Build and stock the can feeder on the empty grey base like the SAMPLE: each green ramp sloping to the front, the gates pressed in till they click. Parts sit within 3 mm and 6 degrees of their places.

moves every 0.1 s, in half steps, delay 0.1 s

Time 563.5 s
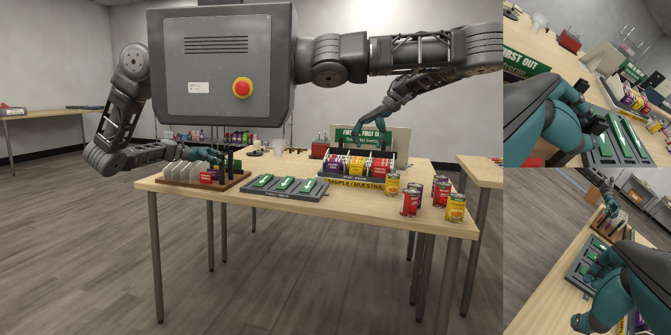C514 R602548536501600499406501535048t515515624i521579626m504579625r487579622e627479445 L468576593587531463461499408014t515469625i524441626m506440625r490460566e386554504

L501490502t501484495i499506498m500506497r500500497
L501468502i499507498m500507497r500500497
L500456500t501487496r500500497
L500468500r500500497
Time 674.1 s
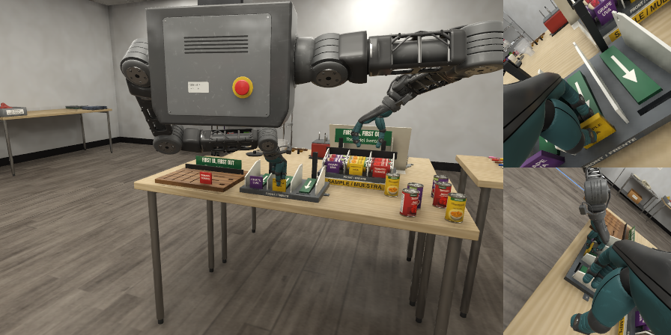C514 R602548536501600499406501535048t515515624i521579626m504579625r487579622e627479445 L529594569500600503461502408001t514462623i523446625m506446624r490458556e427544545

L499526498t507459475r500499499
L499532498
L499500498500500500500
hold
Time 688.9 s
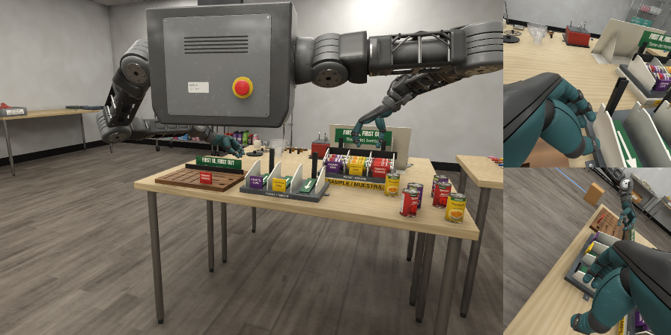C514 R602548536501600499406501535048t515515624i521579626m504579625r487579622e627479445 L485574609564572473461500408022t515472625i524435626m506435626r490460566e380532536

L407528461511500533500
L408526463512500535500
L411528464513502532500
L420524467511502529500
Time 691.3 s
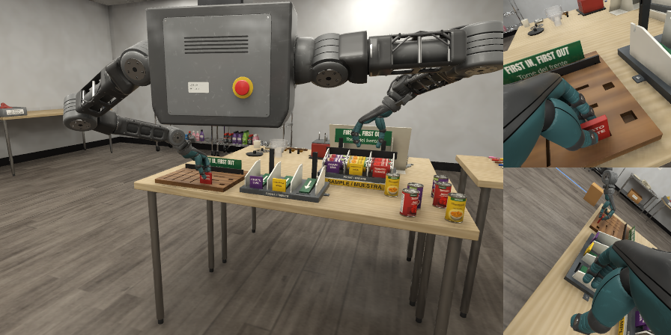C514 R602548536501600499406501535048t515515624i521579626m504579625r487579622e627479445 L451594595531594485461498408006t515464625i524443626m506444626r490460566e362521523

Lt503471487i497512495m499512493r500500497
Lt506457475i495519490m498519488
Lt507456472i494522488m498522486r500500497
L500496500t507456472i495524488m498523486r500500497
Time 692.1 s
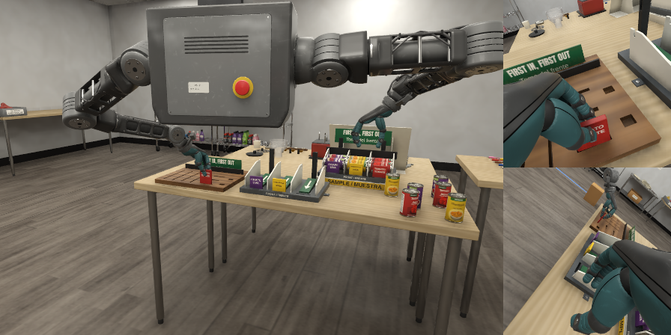C514 R602548536501600499406501535048t515515624i521579626m504579625r487579622e627479445 L451590595531594485461498408001t515461624i524445626m506444626r490460560e361519523

Lr500499498
L500500500
hold
L511488495r500499499
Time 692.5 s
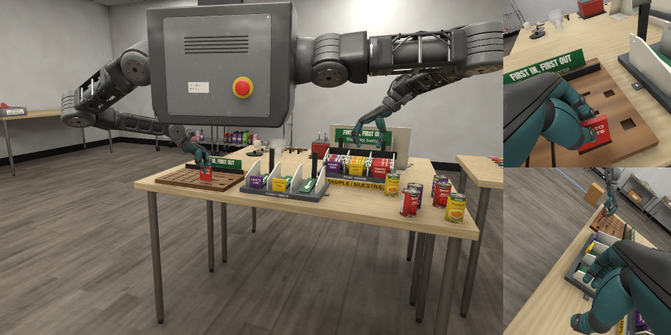C514 R602548536501600499406501535048t515515624i521579626m504579625r487579622e627479445 L452588595531594485461498408001t515461624i524445626m506444626r490459557e360518523

L536472487
L570460475
L593464468502500499500
L606472462e545550524
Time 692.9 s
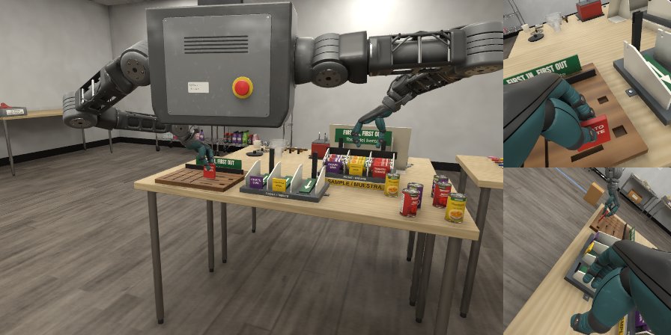C514 R602548536501600499406501535048t515515624i521579626m504579625r487579622e627479445 L460582592531594485461498408001t515461624i524445626m506444626r490458556e364522525

L609476460502498499500e554554525
L609476463
L610476462502500499500
L609476460502500499500
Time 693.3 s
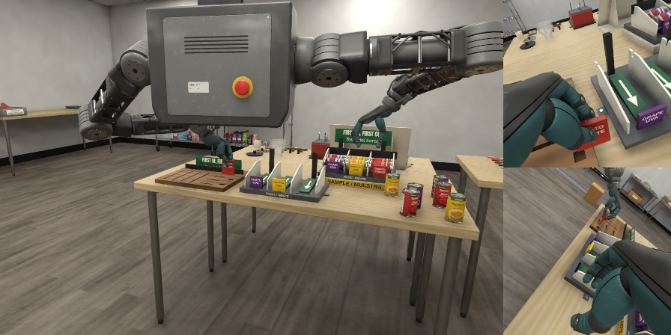C514 R602548536501600499406501535048t515515624i521579626m504579625r487579622e627479445 L479578585531594486462499408001t515461624i524445626m506444626r490458556e372531529

L609476460
L608474461502498499500
L608474461
L608476461501500497500e598532524
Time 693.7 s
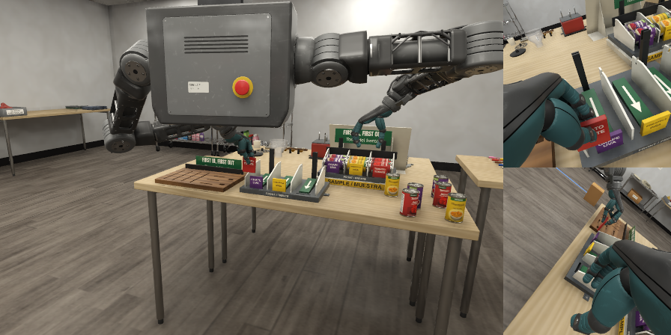C514 R602548536501600499406501535048t515515624i521579626m504579625r487579622e627479445 L503572577532594488463501407001t515461624i524445626m506444626r490458556e394544534

L608476461501500497500e600524525
L608476461
L609478460502498499500
L609484460
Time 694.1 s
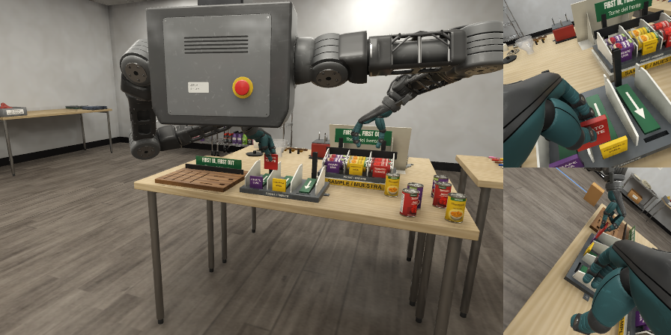C514 R602548536501600499406501535048t515515624i521579626m504579625r487579622e627479445 L522568570533594488463502407001t515461624i524445626m506444626r490458556e410548538

L609492460502500499500
L598516465502500499500e590504493
L581550471e566506485
L554580480502500499500e536512478
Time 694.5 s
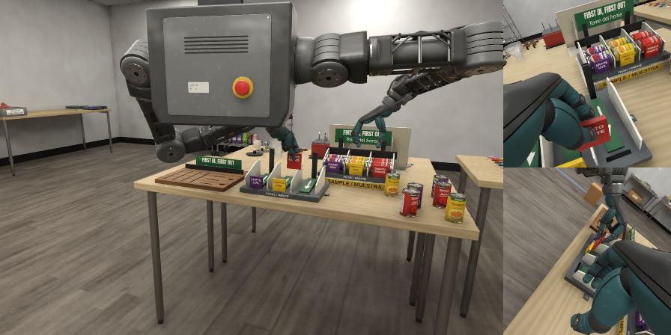C514 R602548536501600499406501535048t515515624i521579626m504579625r487579622e627479445 L544566562534593489463503407001t515461624i524445626m506444626r490458556e431550538

L524598490e507518474
L505592497e492516476
L497572502e491512482
L498542501e495508489
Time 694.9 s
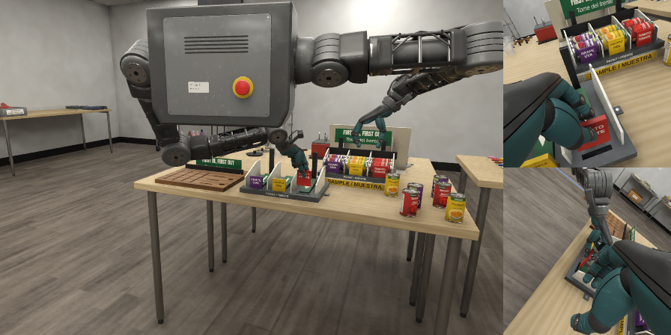C514 R602548536501600499406501535048t515515624i521579626m504579625r487579622e627479445 L551584559534594490463503407001t515461624i524445626m506444626r490458556e435552533

L498520501e498504497
hold
hold
hold
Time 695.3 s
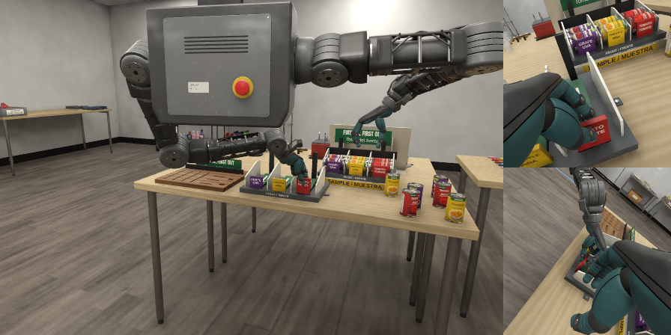C514 R602548536501600499406501535048t515515624i521579626m504579625r487579622e627479445 L551589559534593490463503407001t515461624i524445626m506444626r490458556e434553532

hold
L500500500500498500500
L501502502
L502506499
L500510500i494524487r500499499
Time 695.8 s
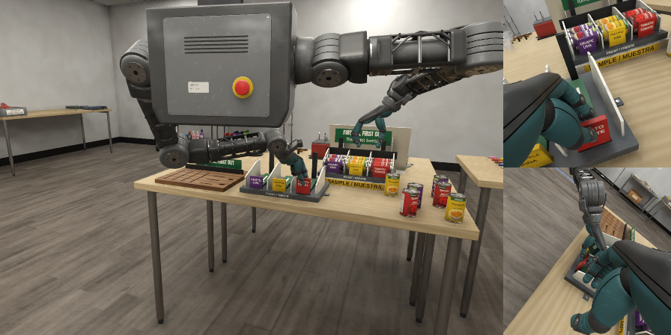C514 R602548536501600499406501535048t515515624i521579626m504579625r487579622e627479445 L551590560534593490464503407001t515461624i524445626m506444626r490458556e434554532

L500512500
L500512500
L500512500
L500512500
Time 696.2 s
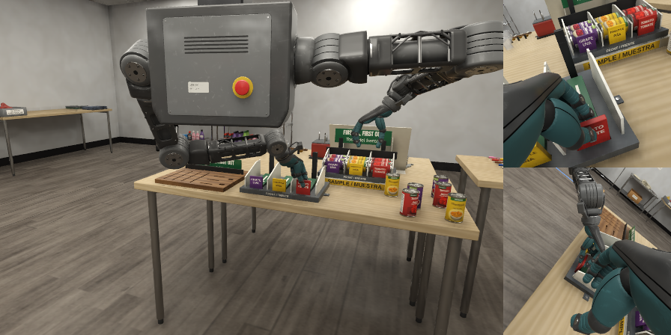C514 R602548536501600499406501535048t515515624i521579626m504579625r487579622e627479445 L551592560534593490464503407001t514461624i524445626m506444626r490457556e434554531

L500514500
L500514500
L499516498
L499520498
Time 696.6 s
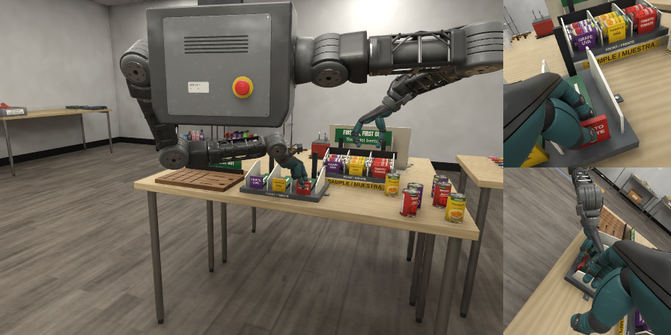C514 R602548536501600499406501535048t515515624i521579626m504579625r487579622e627479445 L551593560535593490464504407001t514461624i524445625m506445625r490457556e434554530

L499524498
L499528498
L499532498
L499500498500500500500
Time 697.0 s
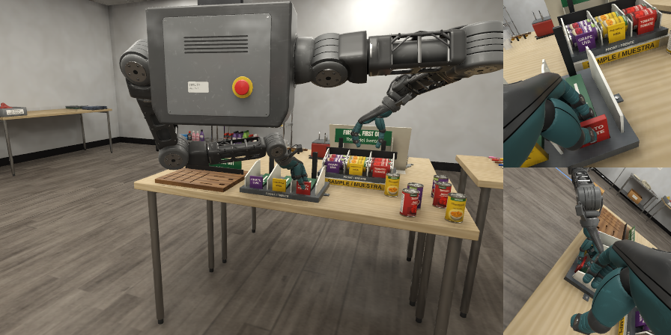C514 R602548536501600499406501535048t515515624i521579626m504579625r487579622e627479445 L551593560536593491464504407001t514461624i523445625m506445625r490457556e434554530

L499500498499500503500
hold
hold
hold
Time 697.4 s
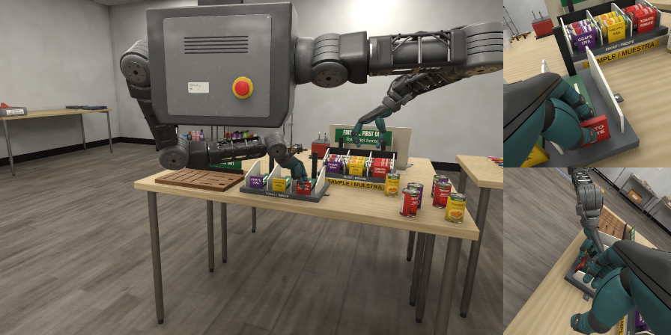C514 R602548536501600499406501535048t515515624i521579626m504579625r487579622e627479445 L551593560535593490464504407001t514461624i523445625m506445625r490457556e434555530

hold
L499500498
L499496498
hold
hold
L499500498
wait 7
Lt507458475i495522489
Lt503478491i498511496m500511495
Lt500501500i499500500m500500501
Lt500502500i499498500m499498500
Lt500504500i500496499m499496499
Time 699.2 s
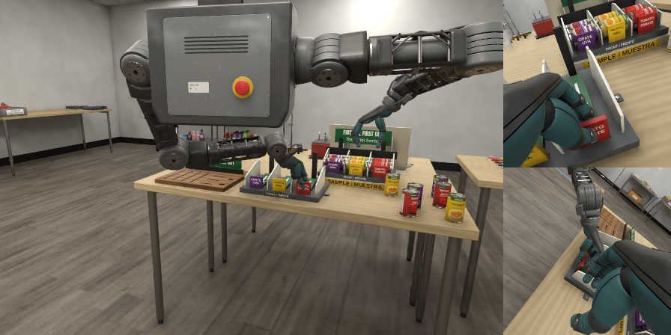C514 R602548536501600499406501535048t515515624i521579626m504579625r487579622e627479445 L551593560534593491464504407005t515463625i524443626m506443627r490457556e434554530

Lt500508500i500492500m500492499r500501503
Li500491499m500492499r500503506
L501500502i500496500m500495500r500503507
Lt500501500m500499500r500501506
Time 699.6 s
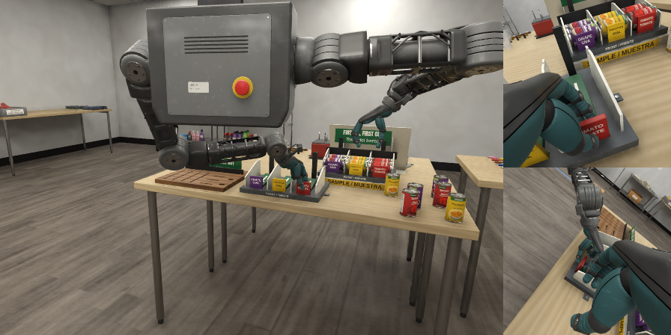C514 R602548536501600499406501535048t515515624i521579626m504579625r487579622e627479445 L551593559534593490464504407021t514470625i523435625m506435625r490459560e434555530

L501476502r500500504
L498442501t501501500i500499500m501500500r500500503
L507422522496500490500t500507500i500494500m501494500
L517430553489500479500t500507500i500494500
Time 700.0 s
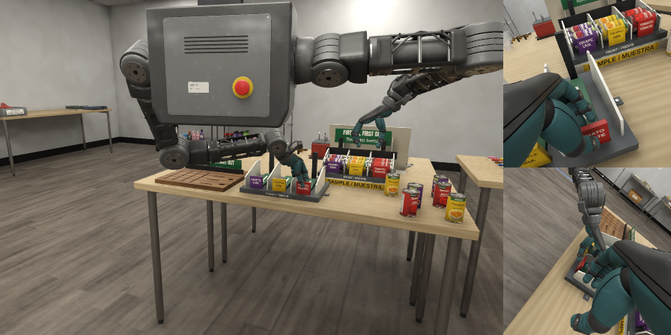C514 R602548536501600499406501535048t515515624i521579626m504579625r487579622e627479445 L551588560535593490464504407021t515471625i524435625m506435625r490460565e434554531

L524442577485502469500e499480532
L527448585483502466500e500478533
L527450585485502465500e503476531
L527450585484502463500
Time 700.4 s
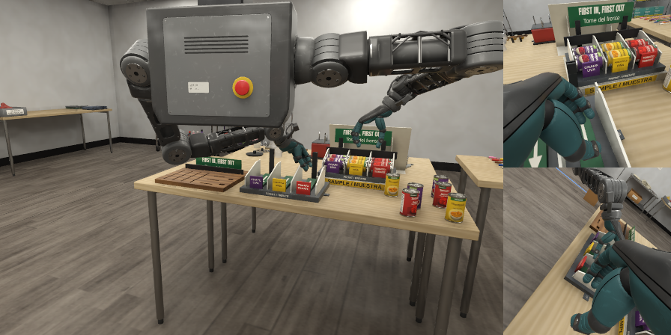C514 R602548536501600499406501535048t515515624i521579626m504579625r487579622e627479445 L556575572550585482463502407034t515478625i524429625m507429625r490460566e434550537

L529448584485502465500
L527450585483502466500
L529450584483502466500
L528454582485502465500
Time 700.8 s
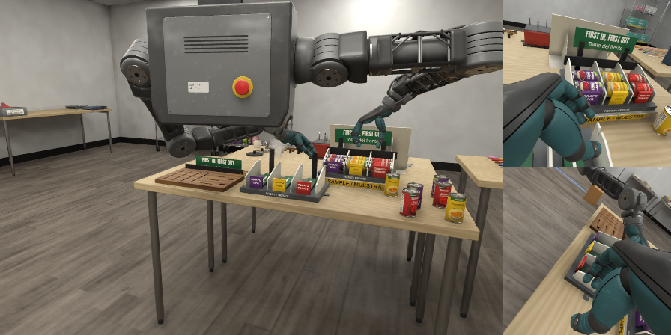C514 R602548536501600499406501535048t515515624i521579626m504579625r487579622e627479445 L562565588568568472462500407034t515478625i524429625m507429625r490460566e437545542

L524468568486502471500
L517490550491500478500
L511514529494500487500
L505532511
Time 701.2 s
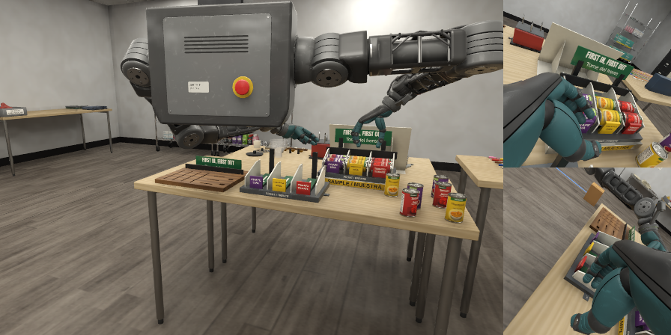C514 R602548536501600499406501535048t515515624i521579626m504579625r487579622e627479445 L568558602580550466461499408034t515478625i524429625m507429625r490460566e443539548

L501530502499500498500
L500518500
hold
hold
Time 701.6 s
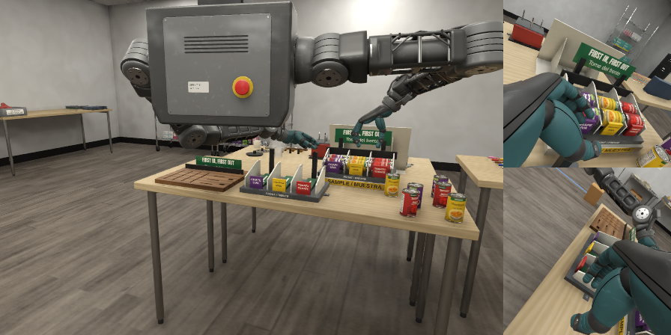C514 R602548536501600499406501535048t515515624i521579626m504579625r487579622e627479445 L568563604581547465461500408034t515478625i524429625m507429625r490460566e445539547

hold
L499516498
L500534500
L502546499
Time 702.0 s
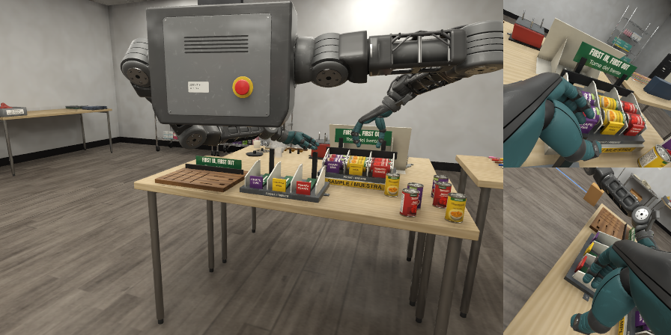C514 R602548536501600499406501535048t515515624i521579626m504579625r487579622e627479445 L568564604581547465461499408034t515478625i524429625m507429625r490460566e445539547

L502544499
L500542500500498500500e507504496
L498538501e504500500
L498524501e502496503
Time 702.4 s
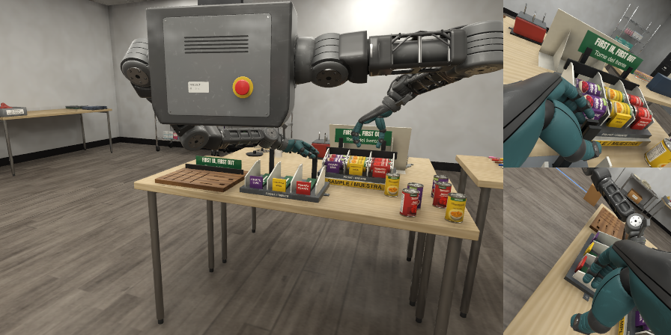C514 R602548536501600499406501535048t515515624i521579626m504579625r487579622e627479445 L568573603581547466461499408034t515478625i524429625m507429625r490460566e447540545

L500510500
hold
Lt500494500i500505500m500505500
hold
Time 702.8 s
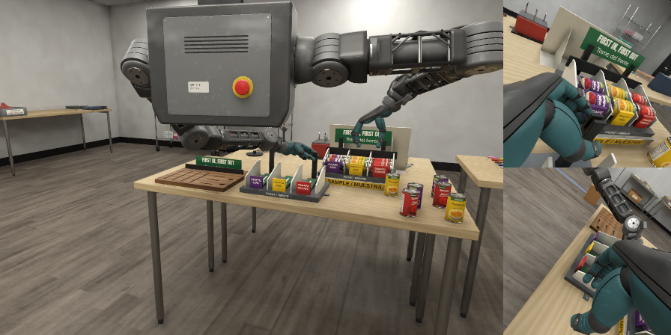C514 R602548536501600499406501535048t515515624i521579626m504579625r487579622e627479445 L568575604581547466461500408033t515478625i524429625m507429625r490460566e447540545

Lt500494500i500505500m500505500
Lt501495499m500502499
Lt502485495i499507498m499507497r500500498
Lt501495498i500503499m499503499r500500499
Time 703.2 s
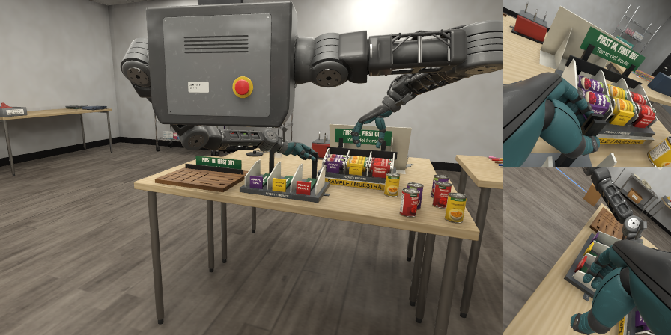C514 R602548536501600499406501535048t515515624i521579626m504579625r487579622e627479445 L568575603581547466461500408015t516467623i523437625m506436624r490460565e447540545

Lt501489497i499506499m500506499r500500498
Lt501486496i499508498m500508498r500500497
Lt501485495
Lt501489497r500500497
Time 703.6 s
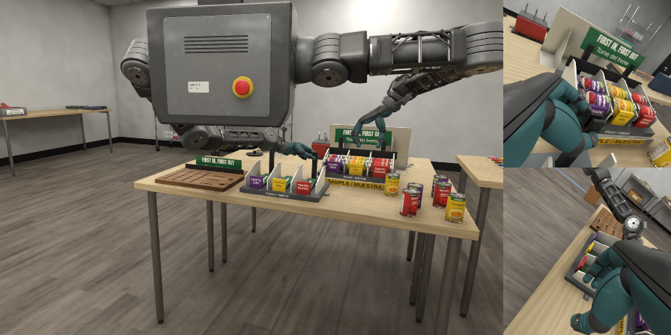C514 R602548536501600499406501535048t515515624i521579626m504579625r487579622e627479445 L568575603581547466461500408011t516465623i523438625m506438624r490460563e447540545

Lt500493498i500504499m500504499
Lt500498500i500501500m500501500r500500501
Lt500501500i500499500m500499500
Lt500502500i500497500m500497500
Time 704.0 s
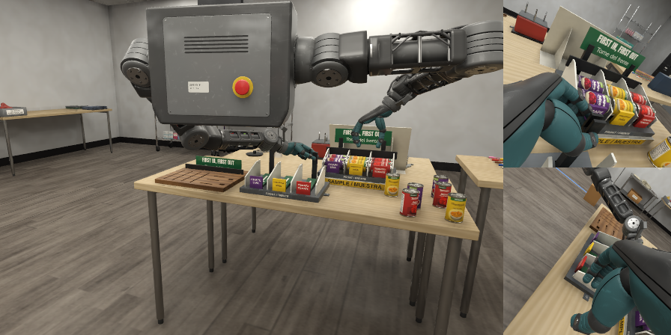C514 R602548536501600499406501535048t515515624i521579626m504579625r487579622e627479445 L568575603581547466461500408013t516466623i524438625m507438625r490460562e447540545

Lt500503500i500496500m500496500
hold
Lt500504500i500498500m500498500r500500501
Lt500504500i500498500m500498500r500500502
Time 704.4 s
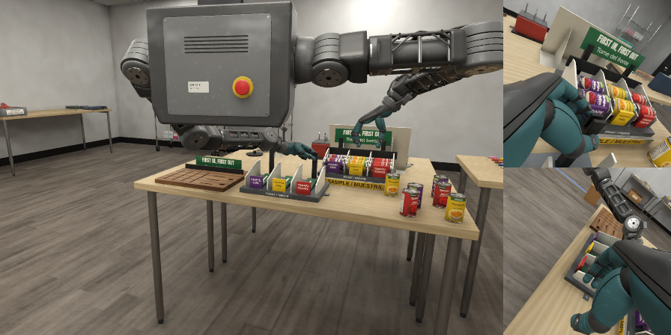C514 R602548536501600499406501535048t515515624i521579626m504579625r487579622e627479445 L568575603581547466461500408020t515469623i524434625m507434625r490460562e447540545

Lt500504500r500500503
Lt500503501
Lt500502501
hold
Lt500501500
hold
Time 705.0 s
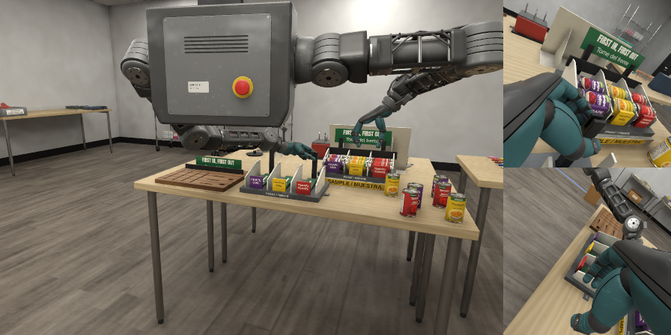C514 R602548536501600499406501535048t515515624i521579626m504579625r487579622e627479445 L568575603581547466461500408027t515474624i524432625m507432625r490460566e447540545

hold
L500462500
L497424502t500495500i500504500m500504500
L482398509502500503500
L461410517505500508500i500504500m500504500
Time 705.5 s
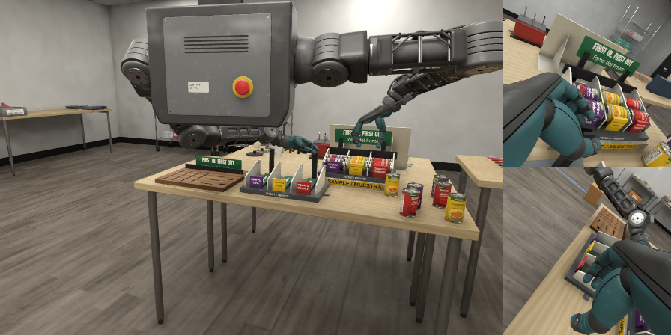C514 R602548536501600499406501535048t515515624i521579626m504579625r487579622e627479445 L568566604581547466461500408023t515472624i524434625m507434625r490460566e445539547

L432444526510500515500t500496499
L406484535514498522500t501484495i499507498m499507497r500500498
L393508541514498526500t500496499i500502499m500502499r500500501
L392514542514498526500t501489496i499506498m500506498r500500498e422484516
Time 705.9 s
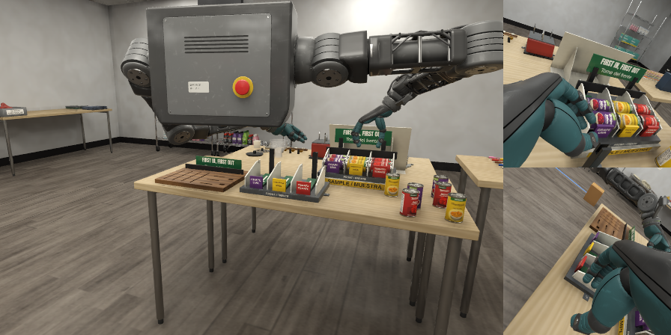C514 R602548536501600499406501535048t515515624i521579626m504579625r487579622e627479445 L553557610575559471463502407006t516461622i523440624m506440623r490460565e433536552

L393512541513498525500t500504501i500499501m500499501r500500501e424480514
L392514542516498525500t501495499i500503500m500503500r500500498
L392512542516498525500t499510504i501496502m500496503r500500502
L393514541516498525500m500496502
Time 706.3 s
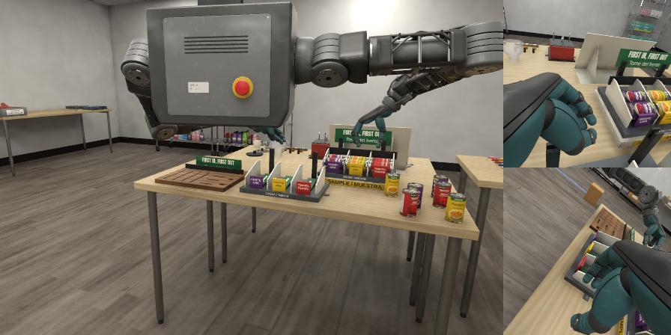C514 R602548536501600499406501535048t515515624i521579626m504579625r487579622e627479445 L531561618564574479463505407003t516459621i523442624m506442624r490460564e418533554

L393514541514498526500t499508502
L393514541514498526500
L392514542514498526500e443472500
L393516541516498525500
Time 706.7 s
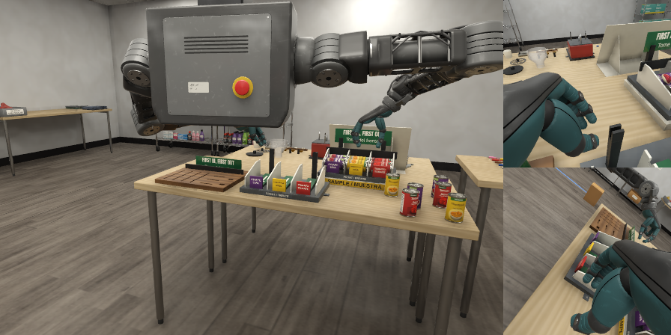C514 R602548536501600499406501535048t515515624i521579626m504579625r487579622e627479445 L509564627550586488464508407016t515468624i524438626m506437626r490460566e406529554

L394516542516498525500
L395516540514498526500
L393516541514498526500
L393516541516498525500
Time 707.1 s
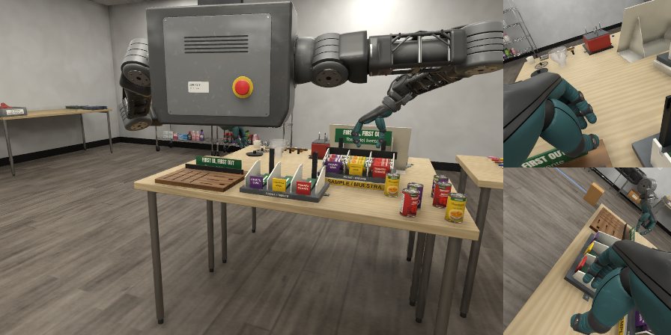C514 R602548536501600499406501535048t515515624i521579626m504579625r487579622e627479445 L487567636534594498463511408016t515468624i524438626m506437626r490460566e396525553

L393518541516498525500
L395520540516498525500e464480492
L400532539514496526500e471484492
L407546537512496523500
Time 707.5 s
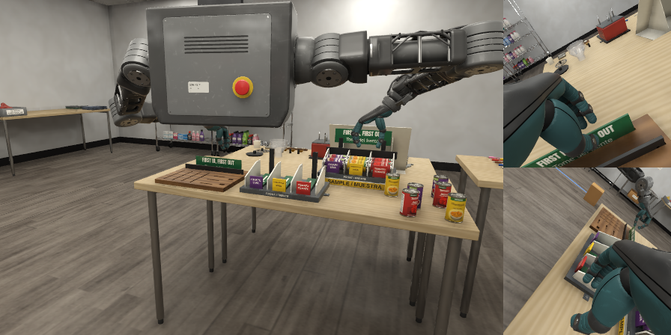C514 R602548536501600499406501535048t515515624i521579626m504579625r487579622e627479445 L465571644517598509462515409016t515468624i524438626m506437626r490460566e388521551

L438570525510498515500
L465588512505500508500
L491582501
L498558501
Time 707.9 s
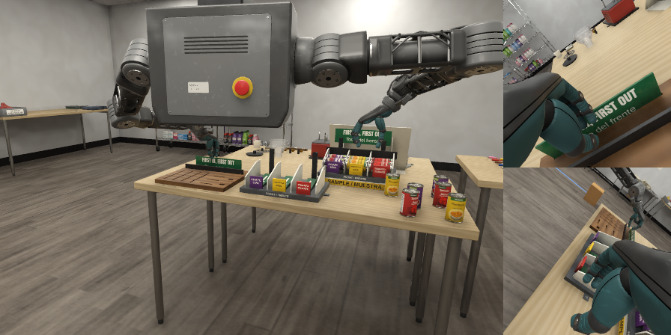C514 R602548536501600499406501535048t515515624i521579626m504579625r487579622e627479445 L454586649507599514461516409016t515468624i524438626m506437626r490460566e387523549

L501530502
hold
hold
hold
L501526497
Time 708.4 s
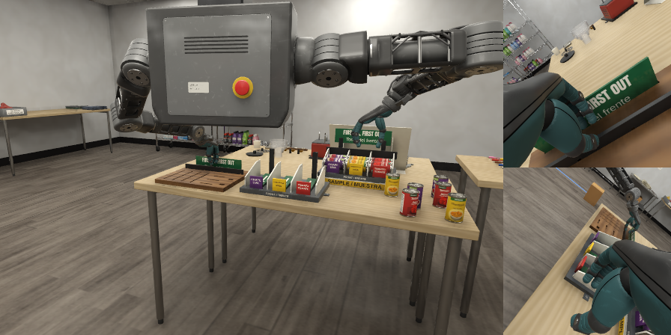C514 R602548536501600499406501535048t515515624i521579626m504579625r487579622e627479445 L454591649507599515462516409016t515468624i524438626m506437626r490460566e389526549

L501548497t500495500i500506500m500506500
L502546496
Li500506499m500506499
Lt500496500i500506499m500506499
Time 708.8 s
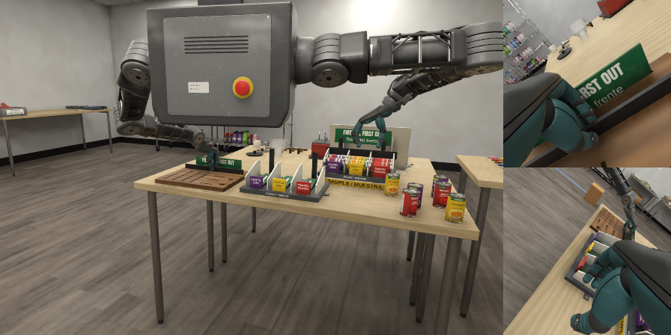C514 R602548536501600499406501535048t515515624i521579626m504579625r487579622e627479445 L454598648507599515462516409006t515464624i524444626m506443625r490460566e391528548

L498498501t500496500i500505500m500505500
Lt500501500i499500500m500502500
Lt502483494i498507497m499506496r500500498
Lt504466483i496515492m499514491r500500497
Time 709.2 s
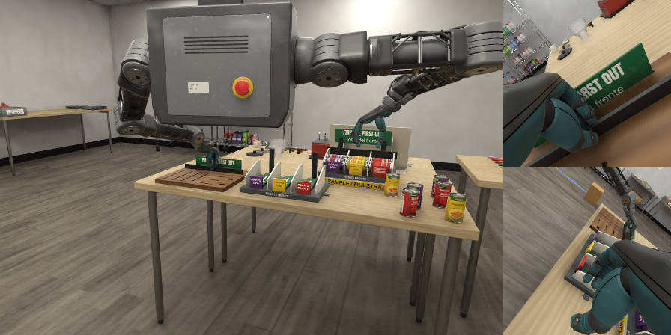C514 R602548536501600499406501535048t515515624i521579626m504579625r487579622e627479445 L454598649507599515462516409004t515465625i524446626m506446626r490460566e391528548

L500496500t507456473i495521489m498520487r500500497
L500474500t506458474r500500497
L500456500t506458474i495522489m496520487r500500497
L499462503m497521487r500500497
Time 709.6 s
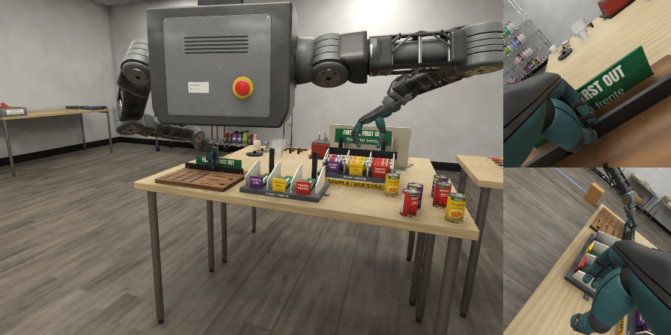C514 R602548536501600499406501535048t515515624i521579626m504579625r487579622e627479445 L454595648507599515462516409000t515461624i524447625m507446625r490460562e391528548

L498482501r500500497
hold
Li496523488r500499497
hold
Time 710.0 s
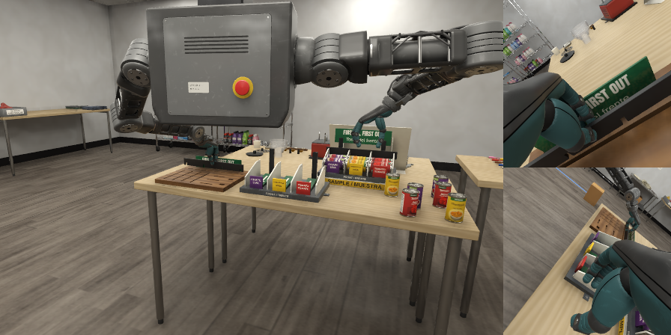C514 R602548536501600499406501535048t515515624i521579626m504579625r487579622e627479445 L454592648507599515462516409000t515461624i523446625m506447625r490459558e389526548

L500480500
L500444500r500499499e482474504
L503408501e474462507
L506390499e475458509
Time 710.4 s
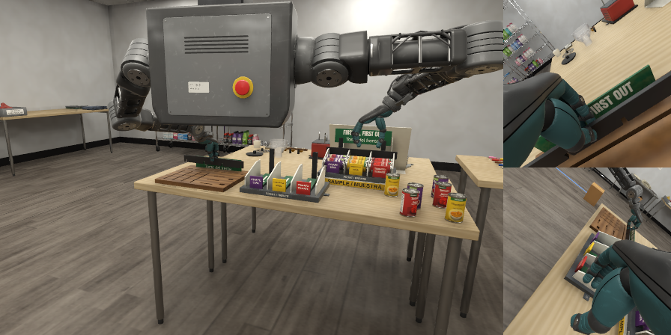C514 R602548536501600499406501535048t515515624i521579626m504579625r487579622e627479445 L454582648507599515462516409000t515461624i523446625m506447625r490458556e386522549

L529400482498500501500
L560428460496502500500
L584462443494502501500
L596484435491502501500
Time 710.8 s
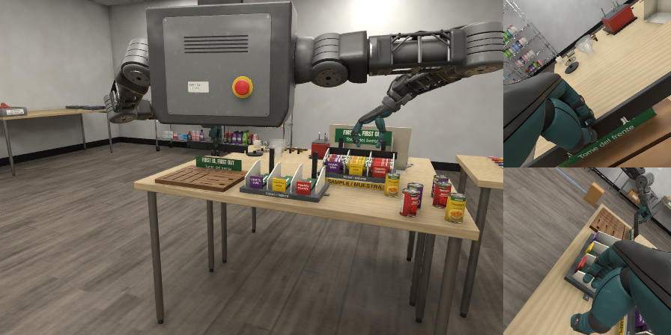C514 R602548536501600499406501535048t515515624i521579626m504579625r487579622e627479445 L461568643507599513461515409000t515461624i523446625m506447625r490458556e384518550

L598496434492502503500
L601500435492502503500e544516517
L603500435492502503500e550514520
L604498440493502500500t506459475r500499499e560514521
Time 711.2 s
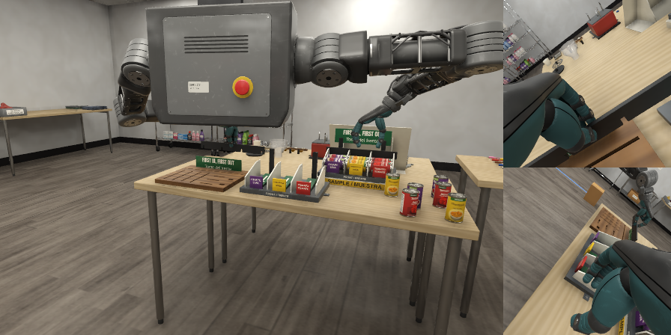C514 R602548536501600499406501535048t515515624i521579626m504579625r487579622e627479445 L481567630505600508460509409000t515461624i523446625m506447625r490458556e391521552

L607498445493502500500e569516520
L609500448494502501500e577514521
L611500452492502503500
L611500454492500503500
